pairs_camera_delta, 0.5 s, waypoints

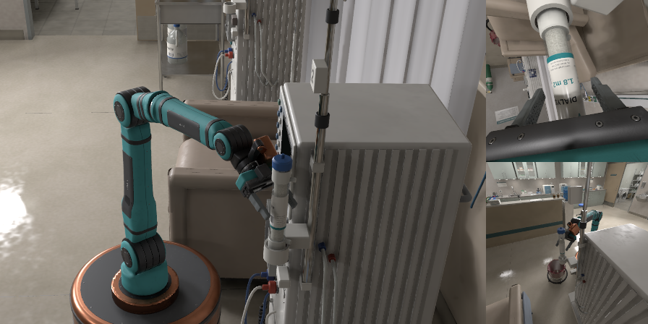R 93 118 1696, 53 76 -37, 79 -29 54, 79. Camera 2193, 3 -86 -50

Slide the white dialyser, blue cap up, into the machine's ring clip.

position x=-39 y=-33 z=+38 rotation rx=+2.2 ry=-0.8 rz=+1.5 grip=+24
